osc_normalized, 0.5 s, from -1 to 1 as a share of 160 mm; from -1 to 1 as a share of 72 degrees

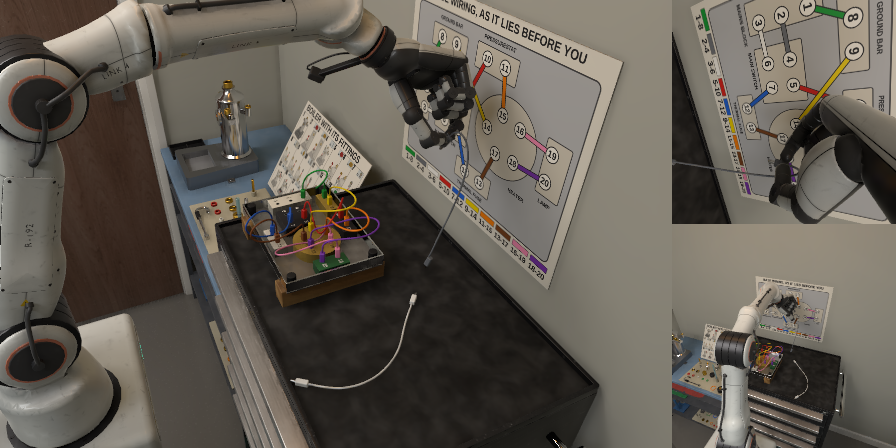R 754 4 298, 23 -59 -77, 93 37 0, 0, tips 25 53 154, 26 80 157, 9 64 89, -14 60 80, -31 59 73. Base. Camera 238 -651 740, 34 72 -60, 91 -42 0

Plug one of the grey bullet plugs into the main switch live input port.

[0.065, 0.413, -0.018, -0.082, -0.037, 0.151, 1.00, 0.000, 0.000, 0.000, 0.000, 0.000, 0.000, 0.000, 0.000, 0.000, 0.000, 0.000, 0.000, 0.000, 0.000, 0.000, 0.000, 0.000, 0.000]
